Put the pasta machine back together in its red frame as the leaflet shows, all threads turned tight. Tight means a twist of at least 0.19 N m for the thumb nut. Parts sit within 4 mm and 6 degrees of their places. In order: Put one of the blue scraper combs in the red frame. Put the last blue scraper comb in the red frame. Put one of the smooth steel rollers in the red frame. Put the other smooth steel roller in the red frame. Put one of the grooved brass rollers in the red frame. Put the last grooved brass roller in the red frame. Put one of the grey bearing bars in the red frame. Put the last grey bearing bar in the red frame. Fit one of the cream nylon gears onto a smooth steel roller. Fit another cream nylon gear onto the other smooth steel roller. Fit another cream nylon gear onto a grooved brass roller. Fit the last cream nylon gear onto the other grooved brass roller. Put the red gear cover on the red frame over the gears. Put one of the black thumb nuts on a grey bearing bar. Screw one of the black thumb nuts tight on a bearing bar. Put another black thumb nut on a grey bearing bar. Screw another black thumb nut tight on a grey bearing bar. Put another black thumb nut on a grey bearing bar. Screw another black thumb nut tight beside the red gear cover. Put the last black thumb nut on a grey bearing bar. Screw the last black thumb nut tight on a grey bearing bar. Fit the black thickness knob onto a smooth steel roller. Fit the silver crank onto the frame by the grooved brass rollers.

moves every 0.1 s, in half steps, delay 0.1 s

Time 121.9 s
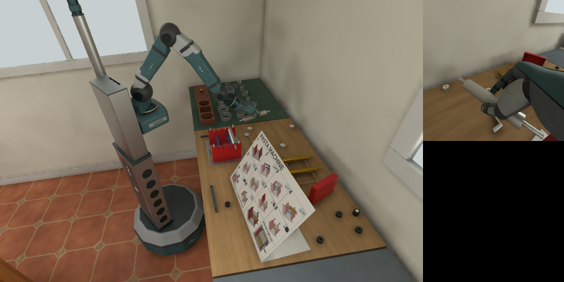C539 R547672516545580540570496429012t515528624i515565625m507545563e449563521

B487500516
B481500523
R499498502 B476499530
B471499537
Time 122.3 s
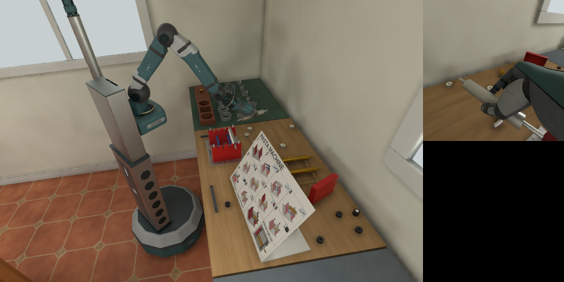C539 R544672519544580542573497431012t515528624i515565625m507545563e445563520

B467499542
B462498547
B458498553
B454498556
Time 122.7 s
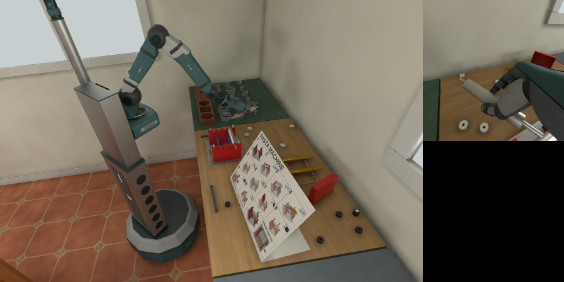C539 R533672529538580547580497441012t515528624i515565625m507545563e435563517

R498498499 B450497561
B446497567
B443496570
R498498499 B441496573
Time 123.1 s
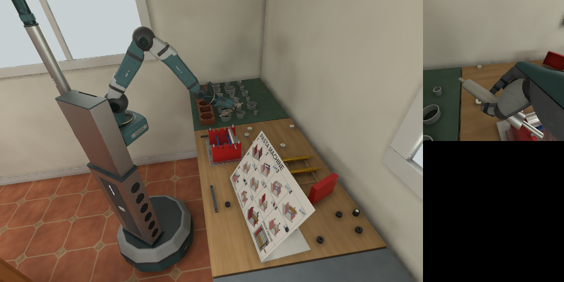C539 R514672539529580553590497456012t515528624i515565625m507545563e420563511

B438495576
R500498500 B436495578
B433495581
B432495582
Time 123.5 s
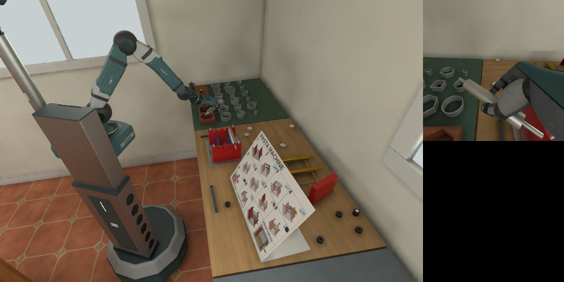C539 R488672548516580558597497477012t515528624i515565625m507545563e403563499

B430494586
B430494587
B429494586
B428494586
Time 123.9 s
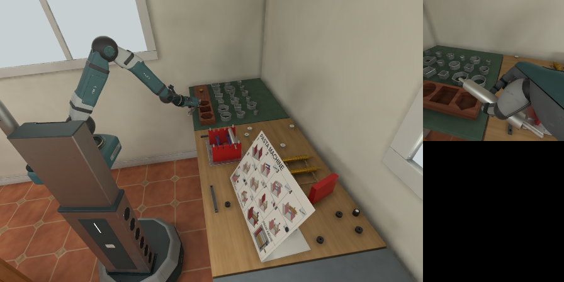C539 R458672551501579561600497502012t515528624i515565625m507545563e388563482

B429494586
B429494586
B430494585
B432494583
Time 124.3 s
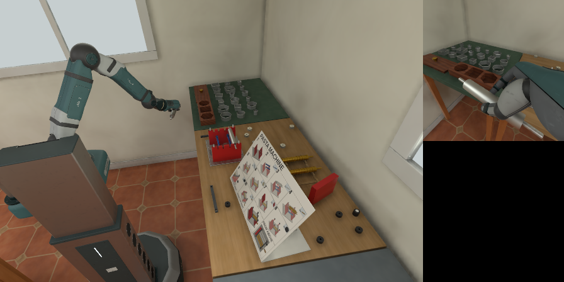C539 R428672545486579559596497528012t515528624i515565625m507545563e378563460

B434494581
B435494579
B437495575
B440495572
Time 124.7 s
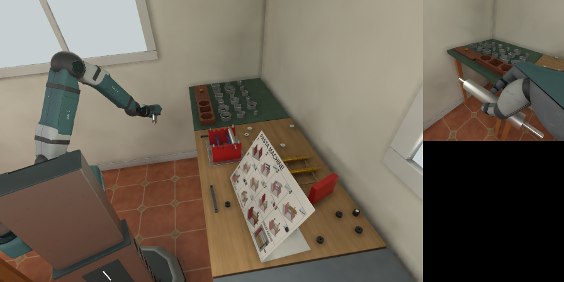C539 R401672533472579554586497551012t515528624i515565625m507545563e373563439

B443495568
B446496565
Rt502521493 B450496558
B454497554
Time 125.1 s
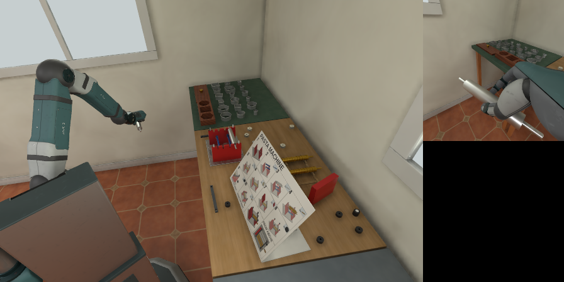C539 R381672517461579547574497568012t515528624i515565625m507545563e374563419

R499500502 B458497549
B462497543
B467498537
R500498500 B471498529
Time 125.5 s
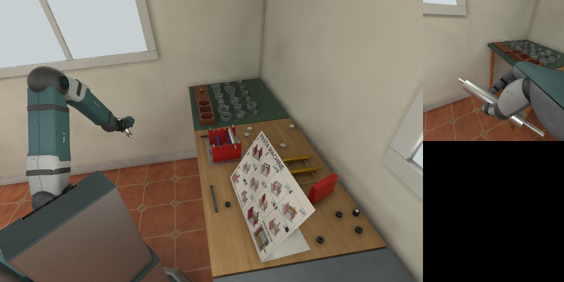C539 R368672503454579540562497579012t514528624i515565625m507545563e377563405

B476499524
B481499518
R502500501 B486499513
B491499509
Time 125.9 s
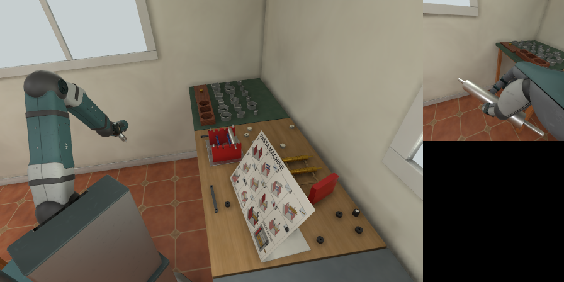C539 R363672494451579536555497584012t514528624i515565625m507545563e380563397

B496499504
R500498500
hold
hold
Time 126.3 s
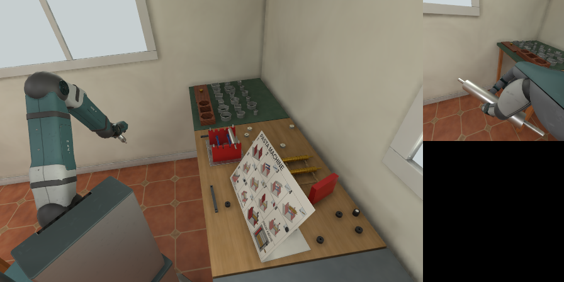C539 R364672492450580535554496584012t514528624i515565625m507545563e381563396

hold
hold
hold
hold
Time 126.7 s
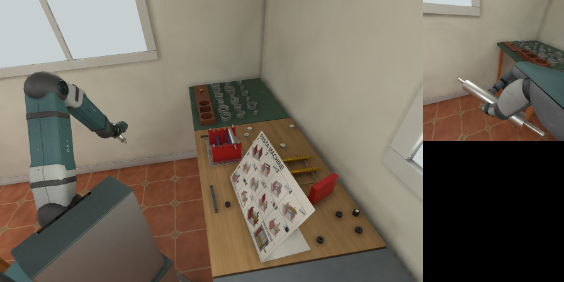C539 R363672492450580535554497584012t514528624i515565625m507545563e381563396

hold
R521494504503502499500t504521493
R544490507505506496500
R569486511507508495500
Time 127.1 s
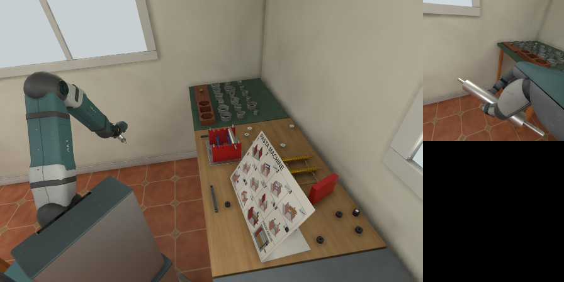C539 R364671493451579536554496584012t514528624i515565625m507545563e381563396

R585484515509510491500
R596482518512512490500
R606480517512512490500
R610484509511514488500
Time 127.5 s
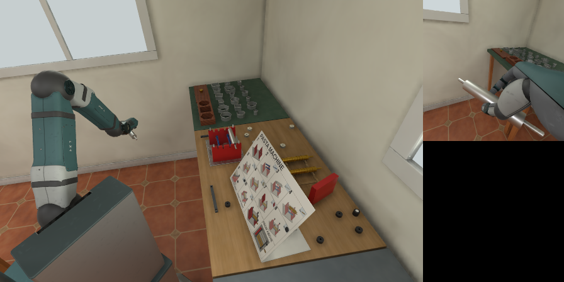C539 R381669496458579544559487580011t514529624i515565625m507545563e387562395

R613488500511514488500
R614494489509514487500
R613498482509514487500
R613500477509516487500
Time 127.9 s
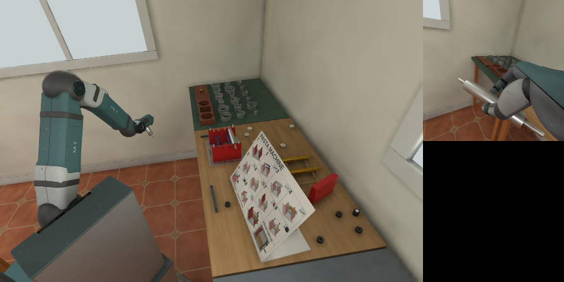C539 R404666497470579553565476572011t514529624i515565625m507545563e395563395

R612500475510516485500
R608500470508516484500
R609498464506516485500
R607498458506516485500
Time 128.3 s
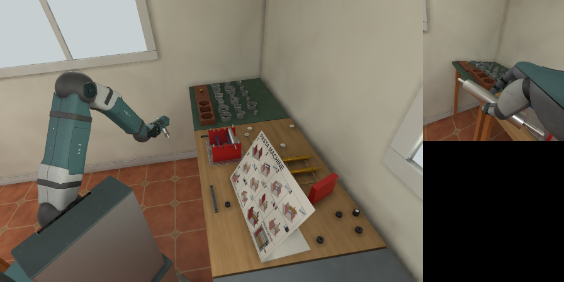C539 R427666493484578561569465563012t514529624i515565625m507545563e403564395

R605500458506516483500
R605506466506516485500
R609512477503516486500
R608520495503514486500
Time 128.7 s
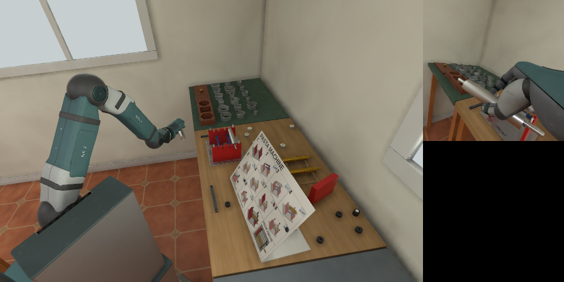C539 R450667485500576565572455553012t514528624i515565625m507545563e411566394

R607528510504512488500
R606532521503512490500
R604534525503510490500
R604534525501510489500
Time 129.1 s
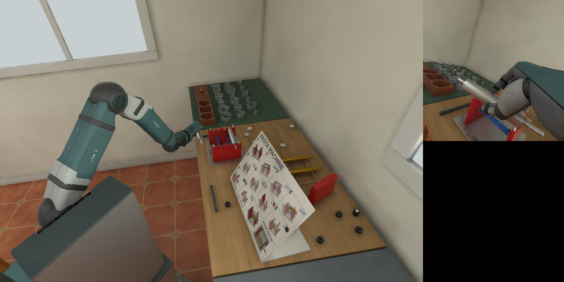C539 R472672487512574566572448545012t515528624i515565625m507545563e422575398

R604534525501510489500
R600532525501508489500
R594530524501508489500
R580524519502506492500
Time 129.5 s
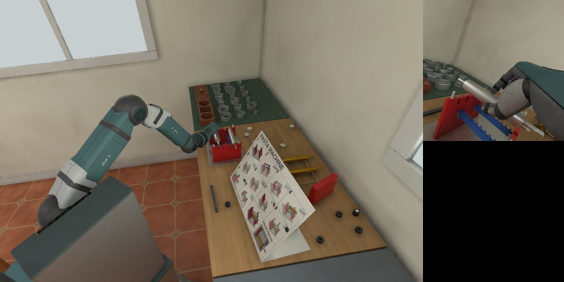C539 R494680493521572566571442540012t515528624i515565625m507545563e432589403

R561518513501504494500
R533508506
R511502501
hold
